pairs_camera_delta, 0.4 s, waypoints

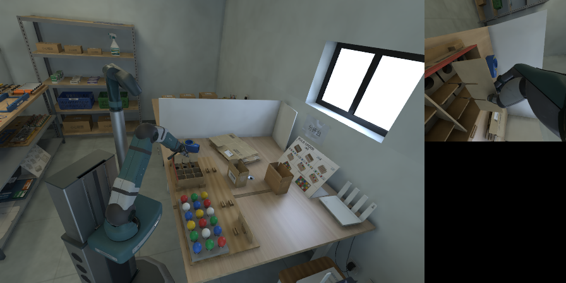R -180 99 1466, 45 62 64, -29 -58 76, 0, tips 15 40 124, 23 52 125, 7 53 125. Base. Camera 1761, 10 -86 -51

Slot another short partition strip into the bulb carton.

position x=-1 y=+7 z=+5 rotation rx=+0.0 ry=-0.1 rz=+0.0 thumb thumb_x=+2 thumb_y=+12 thumb_z=-5 index index_x=-1 index_y=-7 index_z=-3 middle middle_x=-1 middle_y=-6 middle_z=-3 | base forward=+0 left=+0 turn_left=+0.0
